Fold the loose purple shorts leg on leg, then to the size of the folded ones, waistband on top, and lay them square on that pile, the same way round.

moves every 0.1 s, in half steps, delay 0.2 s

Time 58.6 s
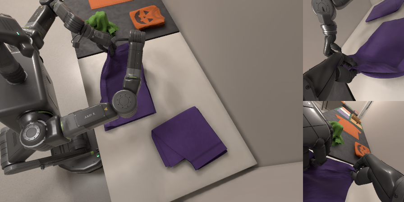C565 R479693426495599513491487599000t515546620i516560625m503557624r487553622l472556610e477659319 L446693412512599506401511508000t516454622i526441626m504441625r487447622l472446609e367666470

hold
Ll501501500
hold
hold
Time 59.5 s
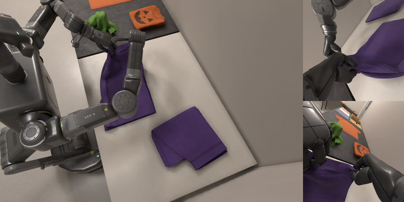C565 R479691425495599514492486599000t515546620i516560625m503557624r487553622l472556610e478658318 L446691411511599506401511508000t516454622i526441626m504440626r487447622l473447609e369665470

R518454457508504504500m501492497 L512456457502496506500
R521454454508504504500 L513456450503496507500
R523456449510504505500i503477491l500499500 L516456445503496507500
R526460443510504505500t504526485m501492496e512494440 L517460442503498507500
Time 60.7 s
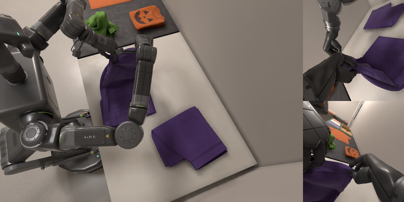C565 R489671398489595530500470595000t518549620i527558626m504555624r487552622l472554610e483657288 L455671384501599512400500502000t515454622i526441626m504440626r487447622l473447609e407646451

R504494488r500499500l500499500
Rt500525486m501493497
Rr500499500l500498500
R501500502500502500500i495476489r500499500
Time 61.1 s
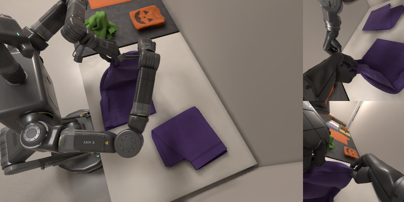C565 R492670392488594532501468595000t519550620i525559626m503553623r487551622l472554610e483658282 L457669379499599514400499500000t515454622i526441626m504440626r487447622l473447609e411640446

Rt501524485i495475489m501492496
hold
hold
hold
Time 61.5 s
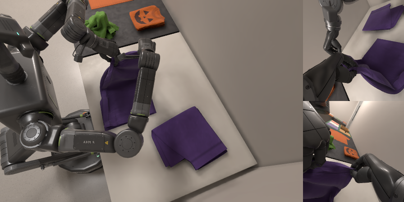C565 R491670392488594532502468595000t518550620i522560627m504553624r487550622l472552610e483658282 L457670379499599514400499500000t515454622i526441626m504440626r487447622l473447609e411640446

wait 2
R501498502 L496500501 B500500499
R498498507500500500500 L493500505498498501500 B500499497
R494498513500498500500 L493500509 B500499495
R492498518500496500500 L490500512498496501500 B500498492
R489498523500496500500 L487500518500496500500 B500498490
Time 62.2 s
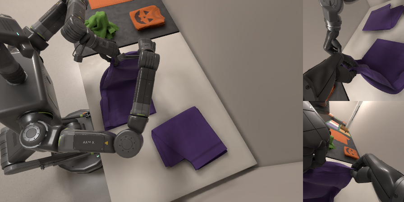C565 R491670392488594532502468595000t518550620i521560627m504553624r487550622l472552610e483658282 L457670379499599513400499500000t515454622i526441626m504440626r487447622l473447609e411640446

R485498529500496500500 L484498521500494500500 B501497487
R485498533500494500500 L483498523500494500500 B501497485
R482498539499494498500e500492540 L483498528498494501500 B501497483
R480498544499492498500e499492543 L480500531499492503500 B500497482
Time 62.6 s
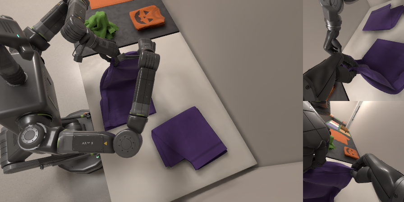C565 R491670392488594532502468595000t518550620i521560627m504553624r487550622l472552610e482658282 L457669379499599513400499500000t515454622i526441626m504440626r487447622l473447609e412641446

R477496547500492500500e498494546 L477498534500492500500 B500496480
R473498548500492500500e498498552 L475498535500490500500 B500495479
R476498550500492500500e497498550 L475498535500490500500 B501495478
R475500552500490500500 L476500539499490503500 B501495476
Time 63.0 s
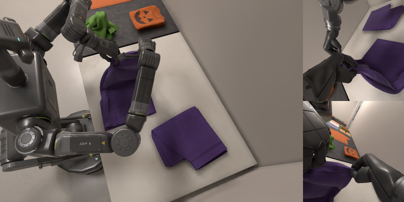C565 R491670392488594532502468595000t518550620i521560627m504553624r487550622l472552610e481657283 L457669379499599513400499501000t515454622i526441626m504440626r487447622l473447609e415642447

R474500555500490500500 L477500541499490503500 B501495476
R472498557502490499500 L473500542500490500500 B500495475
R470496556502490499500 L470498541500490500500 B500495475
R469498554502490499500 L472498540500488500500 B500495475
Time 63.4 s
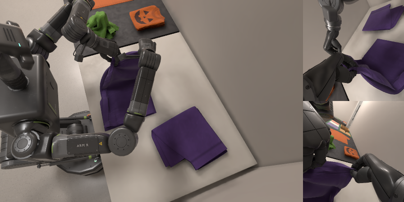C565 R492670392488594532502468595000t518550620i521560627m504553624r487550622l472552610e478657283 L458670379499599513400499501000t515454622i526441626m504440626r487447622l473447609e418643447

R471498554500490500500 L474498540501488502500 B501495476
R475500552500492500500 L476500539501490502500 B501495477
R476498550500492500500e490492553 L475500537498492501500 B501496478
R475498548500492500500e489492551 L477500534498492501500 B500496478
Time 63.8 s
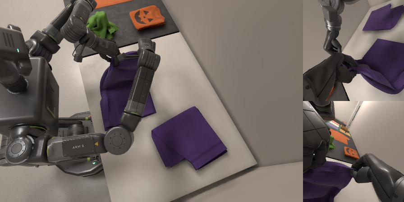C565 R491670392488594532502468595000t518550620i521560627m504553624r487550622l472552610e475657284 L457670379499599514400499500000t515454622i526441626m504440626r487447622l473447609e420644447

R474496546500492500500e489494551 L476498533500490500500 B500496479
R477498543499492498500e490498548 L479498529501490502500 B500496481
R482498537501492497500e490498542 L482498526500492500500 B501496483
R485500533502494499500 L483500523500494500500 B501497485
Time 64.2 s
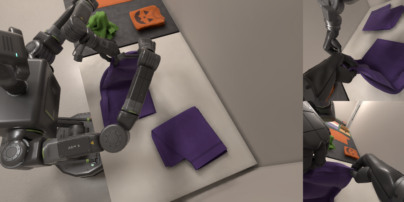C565 R491670393488594532502468595000t518550620i521560627m504553624r487550622l472552610e471656285 L457670379499599513400499500000t515454622i526441626m504440626r487447622l473447609e422645447

R485498529502496499500 L484498521500494500500 B501497487
R488498524500496500500 L485500516 B500498489
R490496519 L490498512499496503500 B500498491
R494496513500498500500 L492498507 B500499494
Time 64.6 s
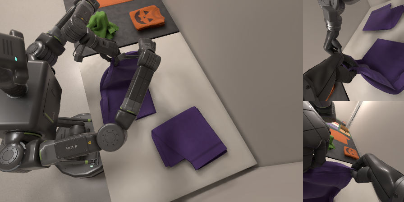C565 R492670393488594532502468595000t518550620i521560627m504553624r487550622l472552610e469655286 L458670379499599513400499500000t515454622i526441626m504440626r487447622l473447609e423646447

R496498508 L494498502 B500499496
L496500500500500500500
hold
hold
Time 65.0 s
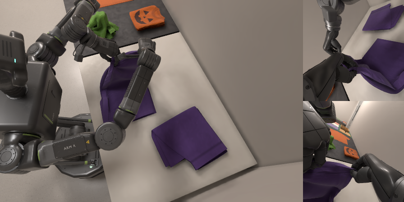C565 R491670393488594532502468595000t518550620i521560627m504553624r487550622l472552610e467655287 L458670379499599513400498501000t515454622i526441626m504440626r487447622l473447609e424646447

R497498497500500500500 L497498499500500500500
R499498496 L499498496
R503498486503500501500e501500487 L503498484501498502500e509488490
R508500471505502502500e508498469 L508500469e520474480
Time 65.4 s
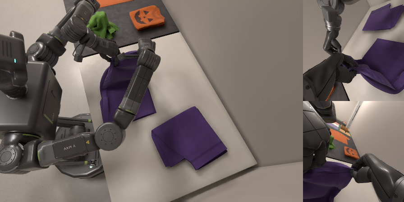C565 R491670392488594532502468595000t518550620i521560627m504553624r487550622l472552610e467655287 L457670379499599514400499501000t515454622i526441626m504440626r487447622l473447609e424646447

R515502456507502502500e508504454 L514502456503498503500e529462468
R519506448508504504500 L515506448503496503500e534458460
R519508444510504505500 L519508442506496504500e536446453
R520516439511504507500 L520514439504494505500e534444447
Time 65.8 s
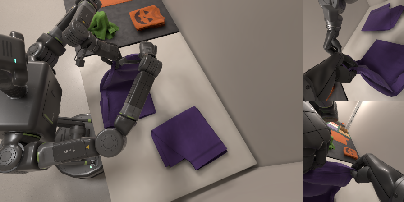C565 R493670387487593535503465594000t518550620i521560627m504553624r487550622l472552610e468655281 L459670374497599515400498499000t515454622i526441626m504440626r487447622l473447609e427642443

R523516436510502505500 L520516435504494505500e533440439
R523522431511502507500 L522522432506494504500e534442430
R523524431513504506500 L523526430508496504500e541454421
R525534429513504506500 L523532430510496505500e549474413
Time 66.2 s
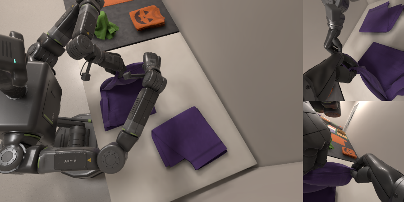C565 R497673376485590542506459591000t518550620i521560627m504553624r487550622l472552610e470661270 L463673363494598519400494495000t515454622i526441626m504440626r487447622l473447609e434631433

R525540431513504506500 L524540427512496504500e547474408
R525550431514502508500 L523548430512496504500e543480403
R524552433514502508500 L522550432511498502500m501513494e541494405
R523552436511502507500e480564463 L520552435512498504500e543512409
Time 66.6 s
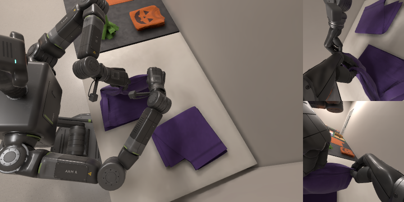C565 R502680363482585550510451587000t518550620i521560627m504553624r487550622l472552610e469671258 L468680350490596526401492492000t515454622i526442626m504440626r487447622l473447609e442623416

R523550440508504505500e480556469 L522552438510498503500
R521550443506502504500e481546473 L521550441508498504500
R519544448506502504500e483534477 L518546446505500502500
R516544451505502502500e484530480 L515544449505500502500
